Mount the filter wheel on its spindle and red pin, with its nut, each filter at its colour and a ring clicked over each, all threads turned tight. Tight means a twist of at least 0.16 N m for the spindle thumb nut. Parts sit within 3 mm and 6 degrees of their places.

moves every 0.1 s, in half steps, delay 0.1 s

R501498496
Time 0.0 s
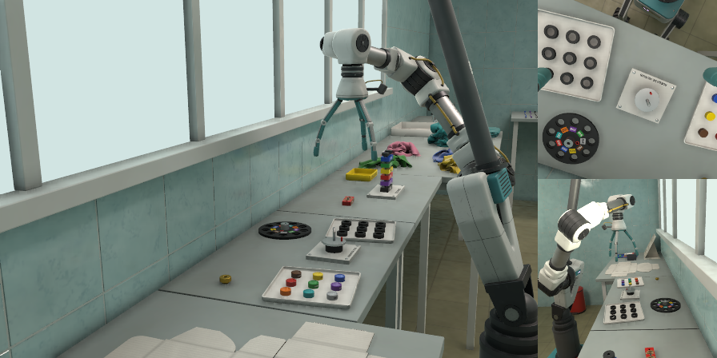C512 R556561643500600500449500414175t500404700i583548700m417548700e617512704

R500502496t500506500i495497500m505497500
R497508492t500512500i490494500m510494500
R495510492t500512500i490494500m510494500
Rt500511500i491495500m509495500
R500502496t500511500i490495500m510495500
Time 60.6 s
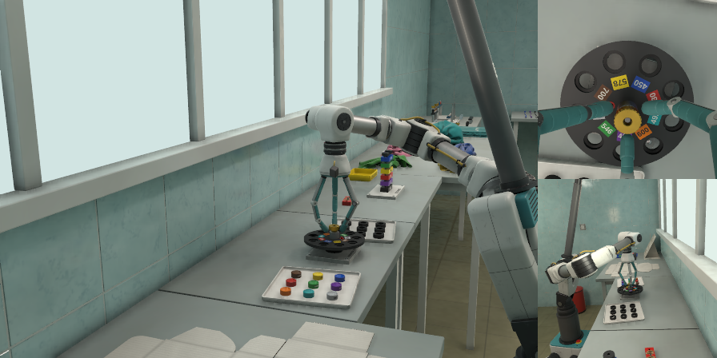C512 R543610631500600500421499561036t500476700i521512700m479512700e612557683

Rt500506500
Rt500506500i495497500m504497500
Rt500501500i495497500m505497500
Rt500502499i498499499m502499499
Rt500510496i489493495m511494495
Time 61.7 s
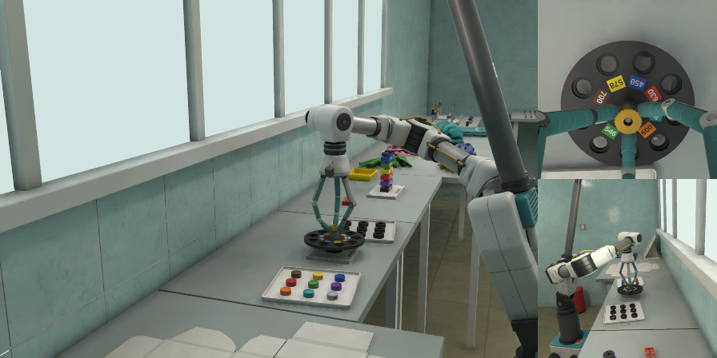C512 R543610631500600500435500576022t500483699i516508699m486509699e612556683

R499496497500630500500e511484500
R501496498500636500500t500517495i477489491m519486492
R501496498500636500500t500520493i475487489m522485490
R501496498500636500500t500522492i472486488m525484488e511480498
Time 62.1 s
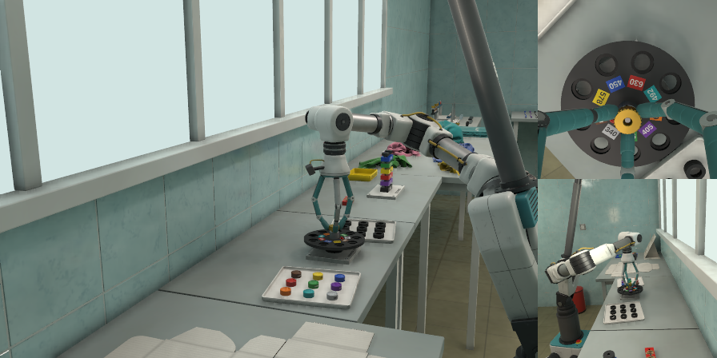C512 R543610631500600500506500600022t500483699i516508699m486508699e613553683

R501496498500636500500t500519494i476488490m521486491
R501496498502638501500t500516495i479490492m518488493
R501496498502638501500t500519494i477488491m521486491e508478495
R501496498502636501500t500517495i480489492m519488492
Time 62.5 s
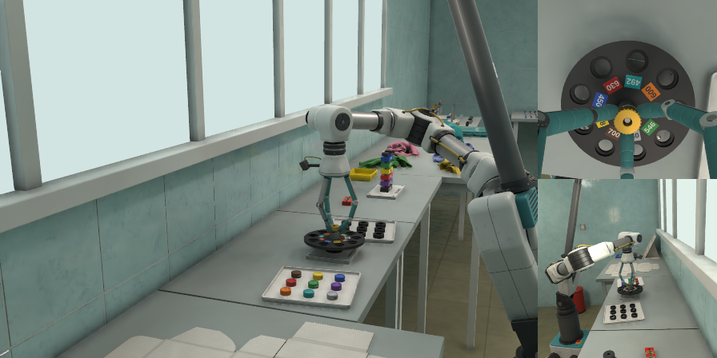C512 R543610630500600500569500572022t500483699i515509699m485508699e615549682

R501496498500636500500t500519494i477488491m522486491
R503496499500636500500t500521493i475486489m525485489e512478496
R501496498500636500500t500522492i473486488m526484488
R503496499502636501500
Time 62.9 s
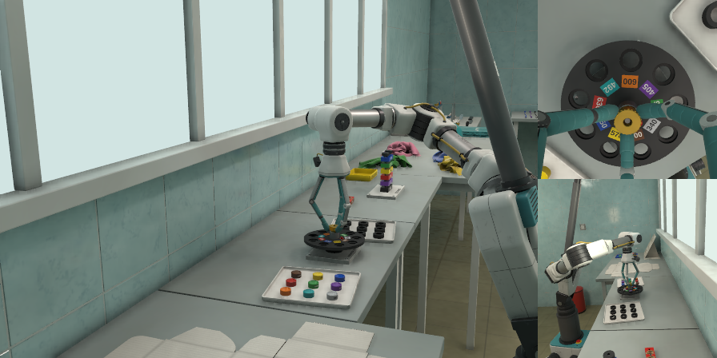C512 R543610630500600500600500500021t500483699i515509699m485508699e616545681

R501496498502636501500i474485488e508474490
R503496499500634500500t500518494i477487491m522486491
R503496499500620500500t500516495i480489492m520488492
R503496499500602500500t500518494i477487490m522486490
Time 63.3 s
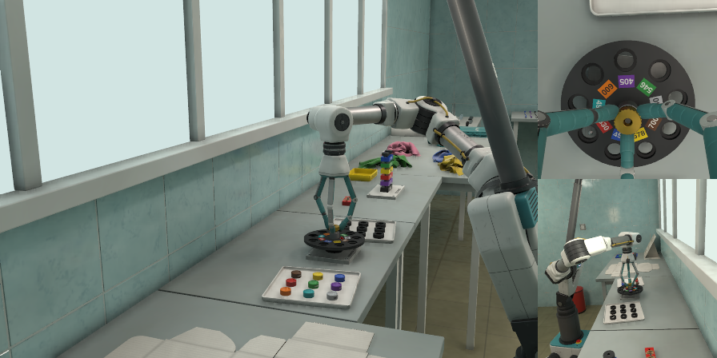C512 R543611631500600500569500428021t500483699i515509699m485508699e618540679

R501496496500566500500t500515495i481489492m519488492
R501496496t500517494i479487491m522487490
Rt500519494i476486490m524485490
Rt500515495i481489492m518488492
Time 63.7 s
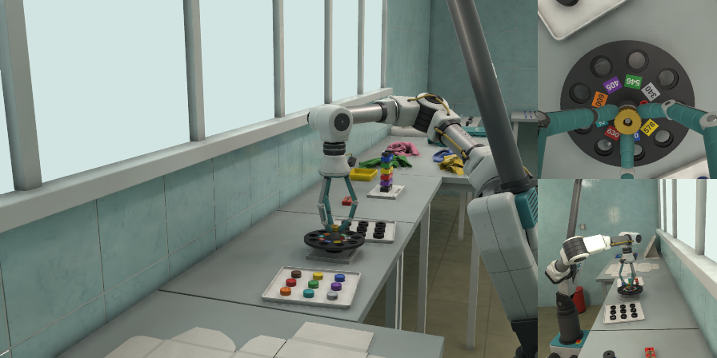C512 R543611631500600500529500404022t500483699i515509699m485509699e618538678

Rt500516495i480489492m520487492
R503496497502500501500t500518494i478488491m522486491
R503496497502508501500t500521492i474485488m526484488
R501496496500516500500t500523492i472484487m528482487
R501496498500522500500t500526490i468481485m532480484e501496498
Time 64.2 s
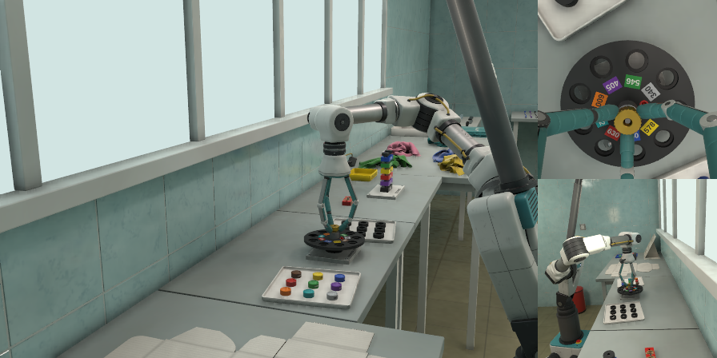C512 R543610631500600500529500404022t500483699i515509699m485508699e619538678

R501496498500524500500t500529488i465479482m536479481
R501494496500524500500t500527489i466480483m534480482
R501496496500524500500t500521493i473485488m526483488
R501494496500524500500t500522492i471484487m528481487
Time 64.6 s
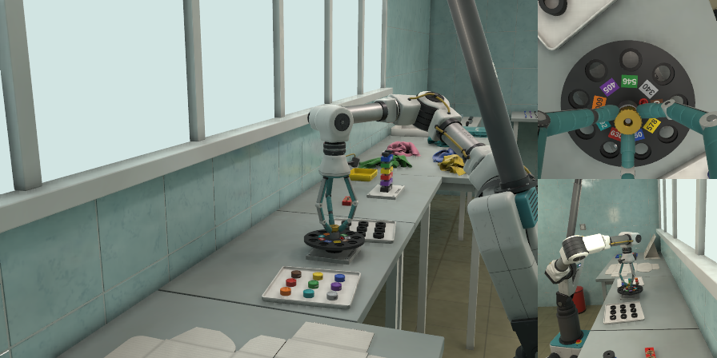C512 R543611631500600500515500401021t500484699i515508699m486509699e619537678

R503494497502524501500t500525490i467482484m531479484
R503496497500524500500t500528489i463481482m534477482
R503496497500522500500t500530488i461480480m536476480
R501494496500516500500
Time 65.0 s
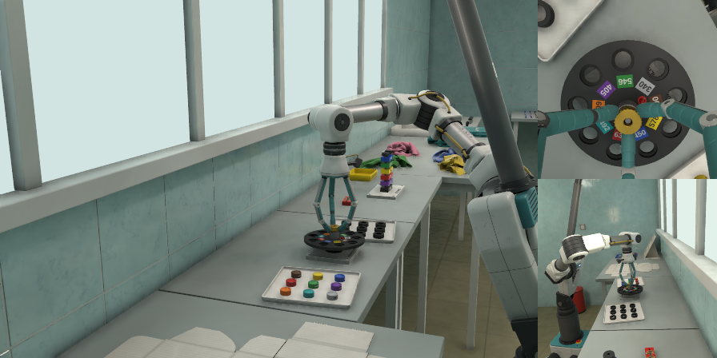C512 R543611631500600500501500400021t500484699i516508699m486509699e619536677

Ri461481480m535475480
hold
hold
R503494497500508500500
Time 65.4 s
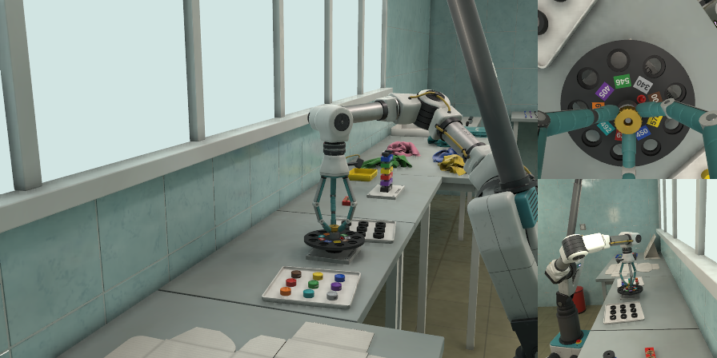C512 R543611631500600500494500400021t500484699i516507699m487510699e619536677

R503494497500516500500
R503494497500524500500t500529488i460482480m534473480
R503494497500526500500e502490494
R503494497500526500500i459483480
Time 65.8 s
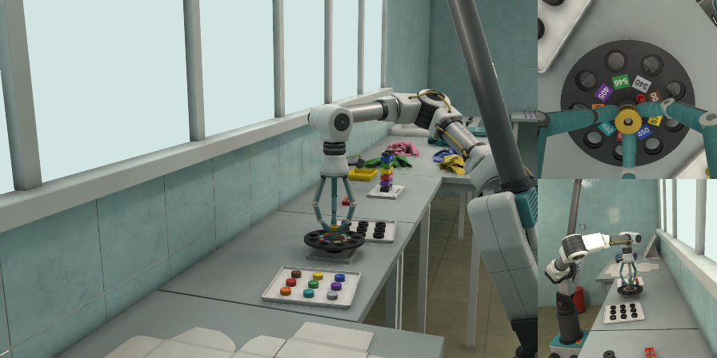C512 R543611631500600500489500401021t500484699i516507699m487510699e619535677

R501494496500522500500
R501496496500516500500
Ri459484480m533472480
hold
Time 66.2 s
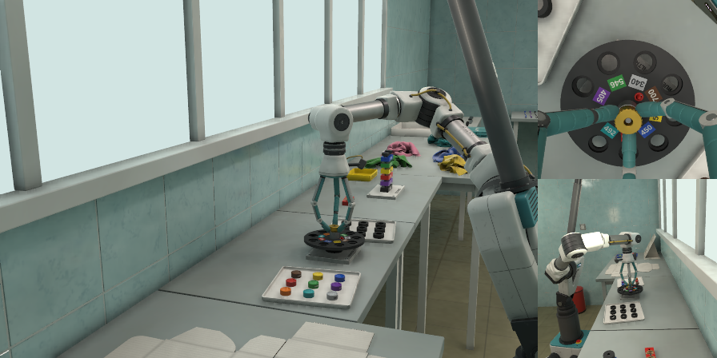C512 R543611631500600500475500403021t500484699i516507699m487510699e620534676

hold
R503494497502510501500i458485480m532470480
R503494497502518501500
R501494496500524500500
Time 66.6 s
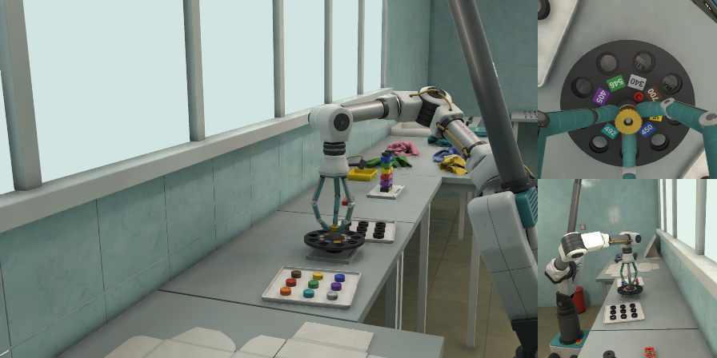C512 R543611631500600500472500404021t500484699i516507699m487510699e620534676

R501494496501524498500i457486480
hold
Ri457487480m531469480
R503494497500504500500
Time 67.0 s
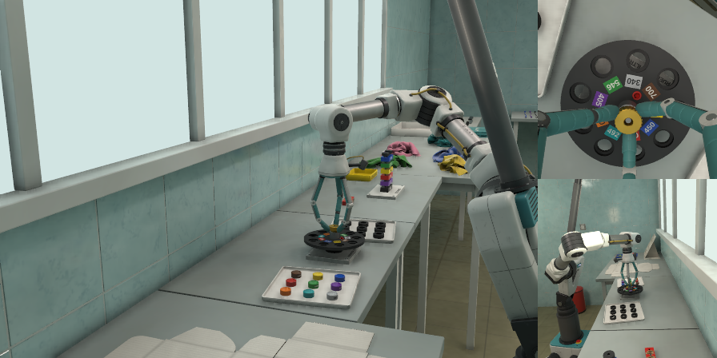C512 R543611631500600500461500408021t500484699i516507699m487510699e620533676

hold
hold
R501494496500510500500t501529489i456488480m531468480
R501496496500516500500
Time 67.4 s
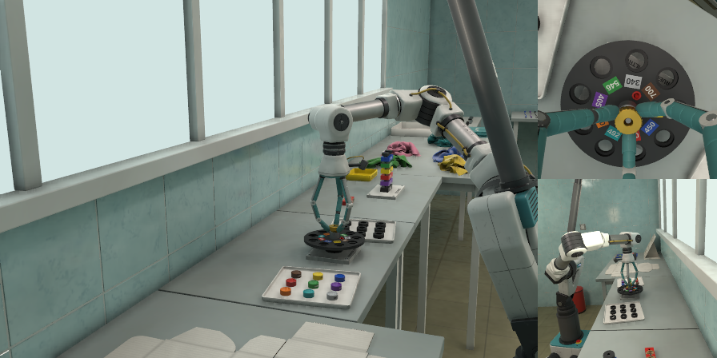C512 R543611631500600500460500408021t500484699i516507699m487510699e620533676

R501496496500516500500
hold
Ri456488479m531467479
hold
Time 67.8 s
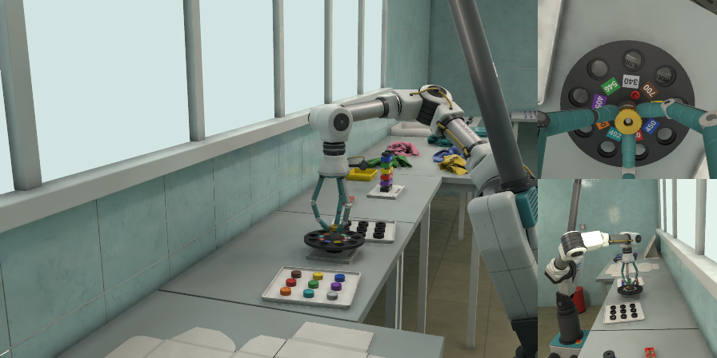C512 R543611631500600500454500411021t500484699i516508699m487510699e620532675

hold
R501494496502508501500
R501494496502510501500
R501494496500510500500
Rt501529489i455490479m530466479
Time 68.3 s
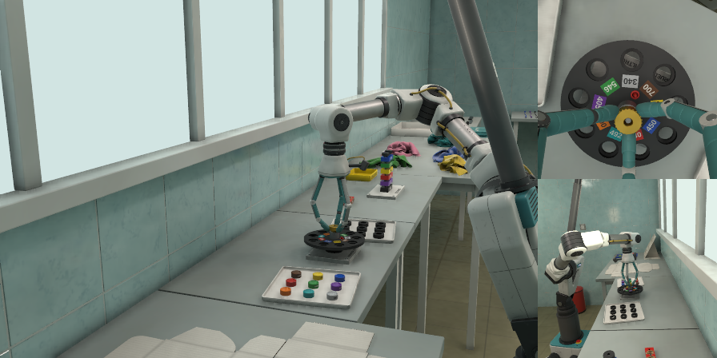C512 R543611631500600501451500413021t500484699i516507699m487510699e620532675

hold
hold
R501494496502510501500
R501494496502514501500t501529489i455491479m530465479
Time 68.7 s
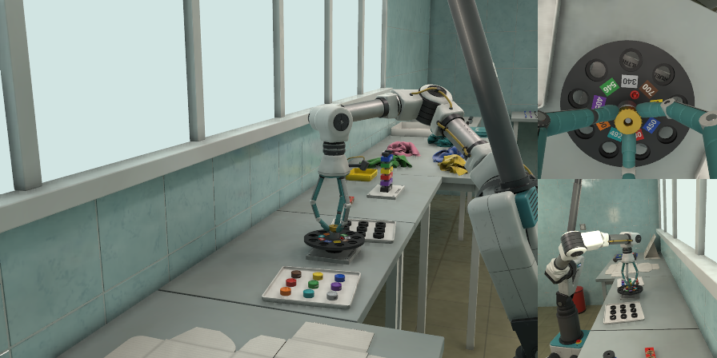C512 R543611631500600500450500413021t500484699i516508699m487510699e620532675

R501494496500514500500
hold
Rt501529489i454492479m529463479
hold
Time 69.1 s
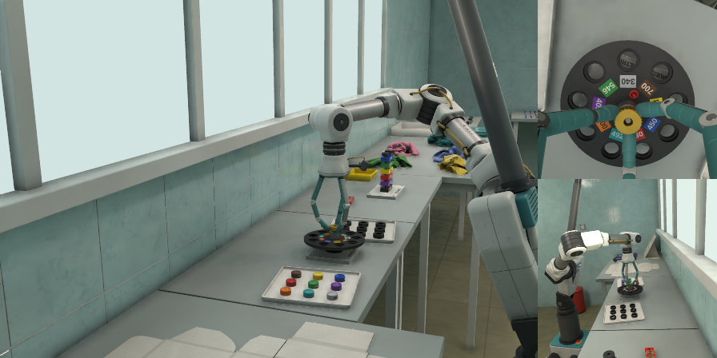C512 R543611631500600500446500416021t500484699i516507699m487510699e620532675

hold
Rt501515495i478493492m517484492
Rt500501500i500500501m501500500
Rt500499500i501501500m499500500
Rt500499500m498500500
Rt500499499i500502499m498499499
Rt500498500i501502500m498500500
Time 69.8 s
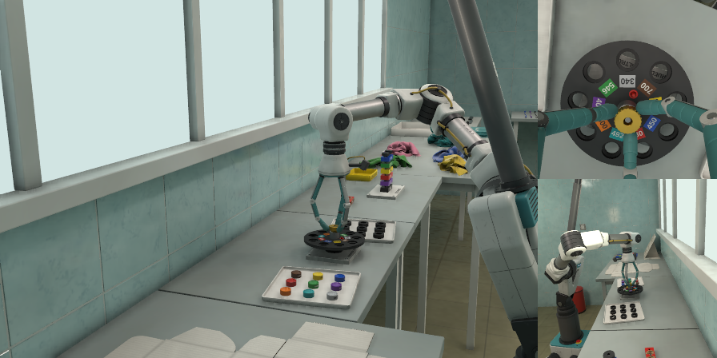C512 R543610631500600500445500416026t500481699i518507700m485512699e620532675

Rt500494500i504504500m494501500
Rt500494500m494501500
Rt500496500i503503500
Rm498500500
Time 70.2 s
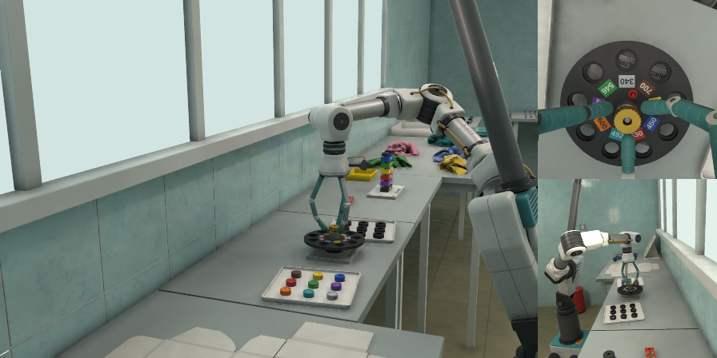C512 R543610631500600500445500417037t500475699i522511699m479513699e620532675

R501490496i500501500
R501476496
R499452485502498501500t500501500i497499500m502499500
R498426467502492501500t500507498i490495497m509495497
R494420438502482501500t500502500i497498500m502498500
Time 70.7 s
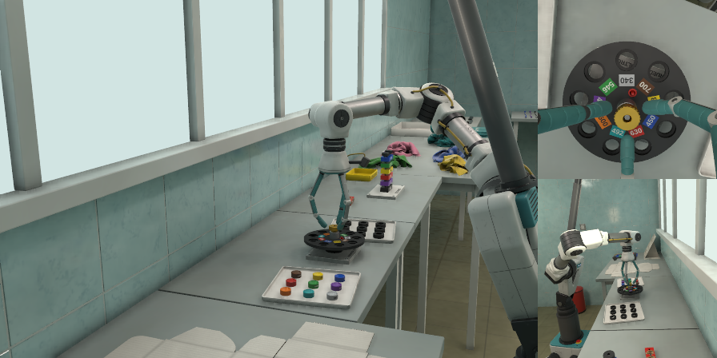C512 R543608630500600500445500417038t500474699i522513699m478513699e620531674

R491432408500470500500t500499501i503501501m498501501
R489458386500456500500e446474451
R485484374500446500500e436484449
R486506372500440500500i501501500e428494448
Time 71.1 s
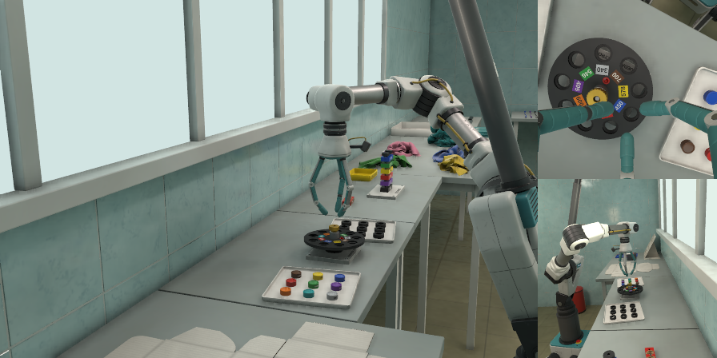C512 R542595617500600500458500409034t500476699i520511700m480511699e615525667

R486522372500438500500e423506451
R487532375498438499500e419514449
R487538375498438499500e422516448
R488544377498438499500
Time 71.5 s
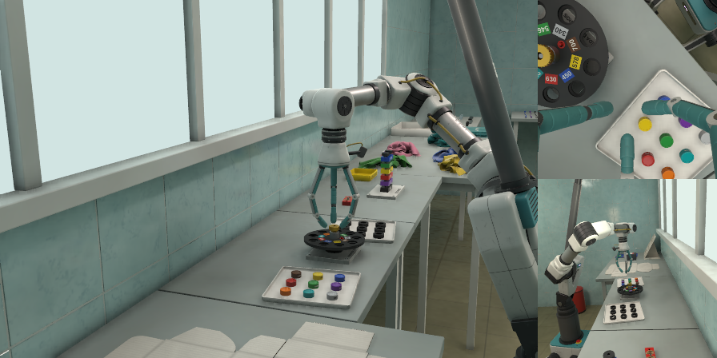C512 R539598596500600501493501400036t500476700i521512700m479512699e602524658

R488550382500436500500
R488554382499440502500
R489558384499446502500
R489558391499458502500
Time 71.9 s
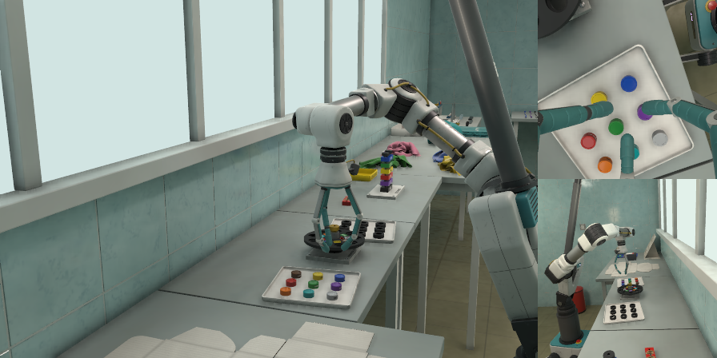C512 R537605578501600501526501404036t500476700i521512700m479512699e588527646

R490558404500470500500
R492552426500482500500
R495542453
R499528476
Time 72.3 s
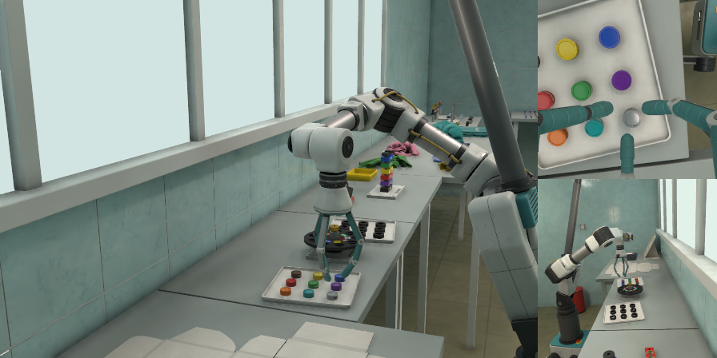C512 R534617558500600501550501413036t500476700i521512700m479512699e577532635

hold
hold
hold
hold
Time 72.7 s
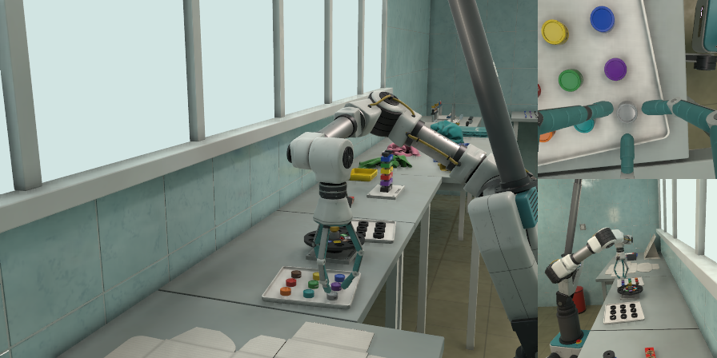C512 R534621555500600501551501414036t500476700i521512700m479512699e575534633

R499508497
R499518497
R500526496
R501522496t500503500i497498500m502499500
R501516496t500505500i495497500m504498500
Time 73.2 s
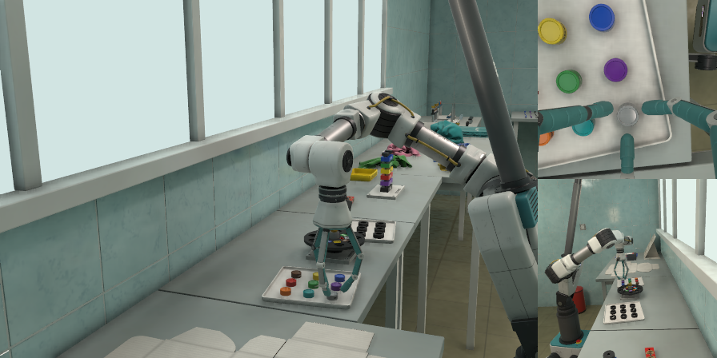C512 R534623555500600501551500414036t500476700i521512700m479512699e574535633

R501508498t500505500
Rt500505500i495497500m504498500
Rt500505500i495497500m504498500
Rt500505500i495497500m504498500
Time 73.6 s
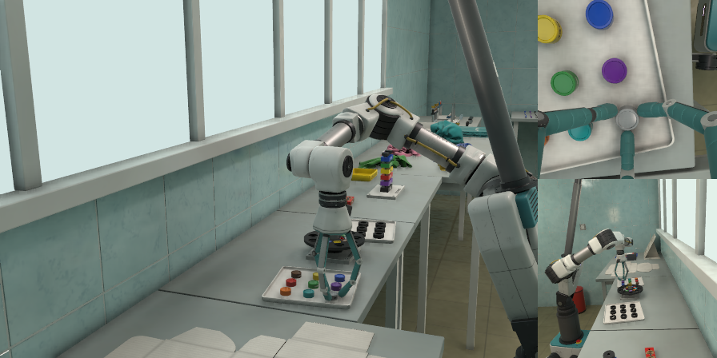C512 R534625555500600501551500414025t500482700i516509700m483510699e574536633

Rt500503499i496498499m503498499
Rt500509497i488493495m511493496
R501498498t500515494i481489491m519489492
R503486503t500517493i479487490m521488491
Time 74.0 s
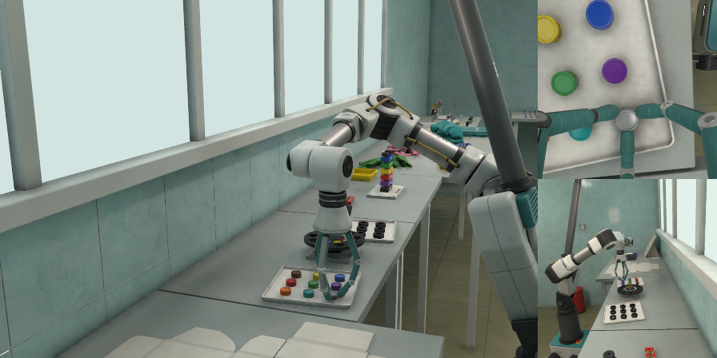C512 R534625555500600501551500414022t500484700i514509700m484509700e574536633

R507470516t500516494i480487491
R517452545t500510497i486491494m515492494
R527444575
R534446601
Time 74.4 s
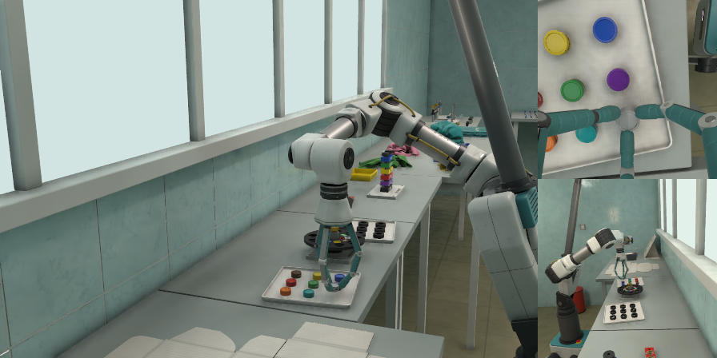C512 R535620560500600501551501414020t500485699i514509699m485509699e576534635

R539452614
R540458619e580494598
R542462619e583500595
R542466619e588508594
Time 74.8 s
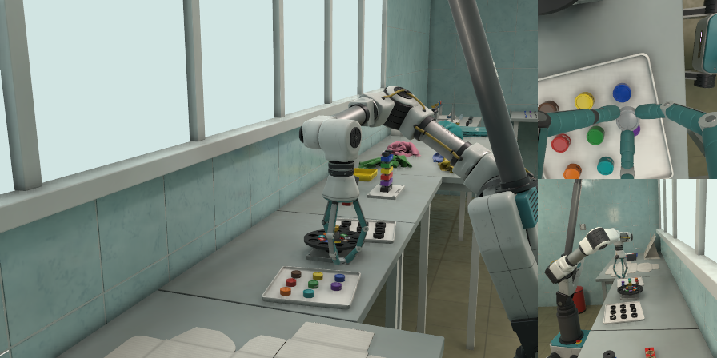C512 R542612580499600500551500414020t500485699i514509699m485509699e589532652

R541470621e589516591
R541476621e595518586
R542480624e596522578
R543484622e596526572
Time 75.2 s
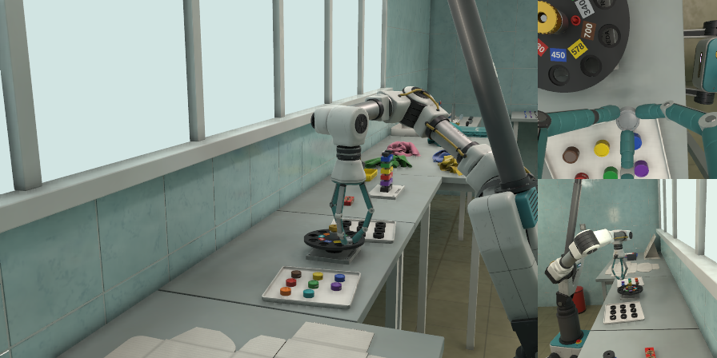C512 R549608601499600500551500414020t500485699i514509699m485509699e605533667

R541490621e594534567
R537500613t500510497m516493494e590538561
R534510599e575540549
R524518570e555534536
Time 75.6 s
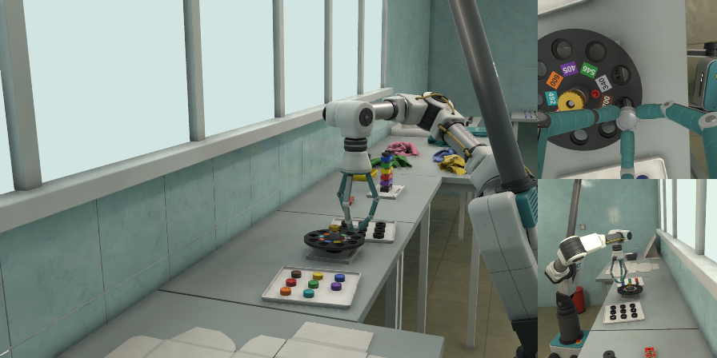C512 R556607622500600500551500414020t500485699i514508699m485509699e621538679

R514522540e529524520
hold
hold
hold
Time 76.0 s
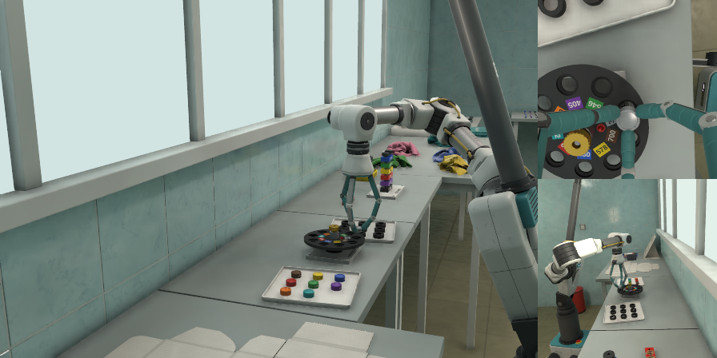C512 R558610630500600500551500414020t500485699i514508699m486509699e628542684

R501498496
hold
R501500498
R501506498
R500514500
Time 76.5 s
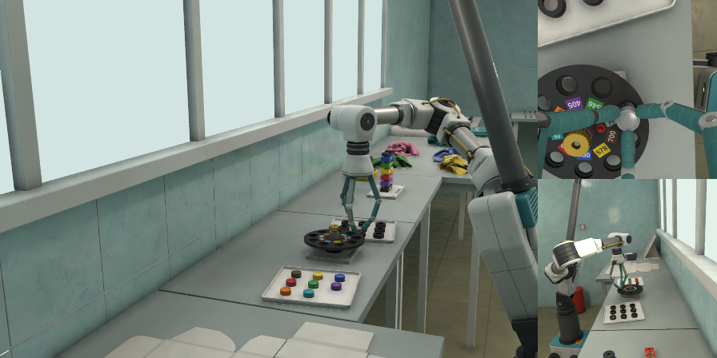C512 R558610630500600501551501414020t500485699i514508699m486509699e628542684

R500518500
R500518500
R499514497
R499510497t500507498i488493496m511494496
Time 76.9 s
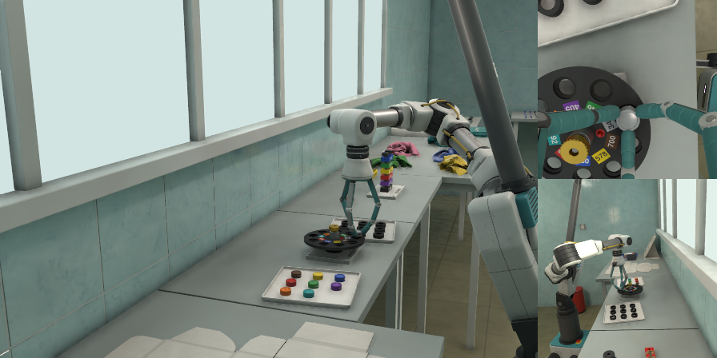C512 R558613630500600501551500414020t500485699i514508699m486509699e628543684

R501506496t500502499i496498499m504498499
R501502496t500499500i501500500m499500500
Rt500499500i501501500m499501500
Rt500499500i501501500m499501500
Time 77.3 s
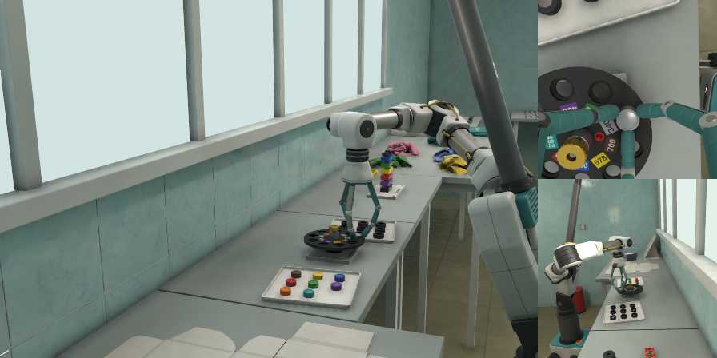C512 R558615630500600501551500414022t500484699i515509700m485509699e628544684

R501498498t500498500i502501500m498501500
Rt500495500i505503500m496502500
Rt500494500m496502500
hold
